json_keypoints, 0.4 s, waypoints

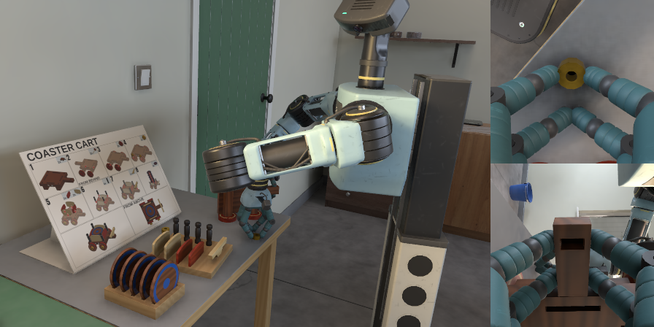R 308 -191 76, -51 86 1, 1 0 100, 19, tips 18 -17 130, 19 18 130, -19 18 130, -19 -17 130. L 317 -8 15, 0 0 -100, 88 47 0, 16, tips 18 15 130, 19 -17 131, -19 -6 126, -19 6 126. Base. Camera 157 1051 533, 17 -94 -28, -98 -20 5
{"right": {"points": [368.4, -294.8, 75.8, 307.5, -191.3, 56.9, 307.8, -191.4, 95.9], "thumb": [18.4, -17.4, 129.5], "index": [18.6, 17.8, 130.2], "middle": [-18.6, 17.9, 130.1], "ring": [-18.6, -17.4, 130.1]}, "left": {"points": [316.7, -8.1, 134.9, 332.5, 0.6, 14.9, 300.6, -16.5, 15.0], "thumb": [18.2, 15.5, 130.2], "index": [18.6, -17.0, 130.7], "middle": [-18.6, -5.6, 126.4], "ring": [-18.6, 5.7, 126.4]}, "base": [0.0, 0.0, 0.000]}

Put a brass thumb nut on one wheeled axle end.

{"right": {"points": [368.4, -294.9, 76.1, 307.5, -191.4, 64.6, 307.7, -191.4, 88.6], "thumb": [18.4, 8.4, 115.6], "index": [18.6, -20.9, 104.9], "middle": [-18.6, -20.5, 105.3], "ring": [-18.6, 20.9, 104.9]}, "left": {"points": [320.6, -10.5, 187.5, 329.4, -4.8, 67.5, 311.2, -15.7, 67.6], "thumb": [18.2, 1.3, 124.4], "index": [18.6, 7.8, 118.8], "middle": [-18.6, 5.4, 120.7], "ring": [-18.6, -5.3, 120.7]}, "base": [-0.1, 0.0, 0.000]}
